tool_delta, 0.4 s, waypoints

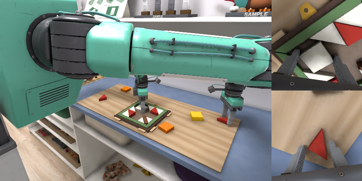R 420 450 666, 0 100 0, 5 0 100, 50. L 22 456 798, -1 100 0, 12 0 -99, 71. Base. Camera 484, -1 41 91, 100 2 0

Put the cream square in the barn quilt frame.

R501500502500500500476 L500499502500500500510 B500500500
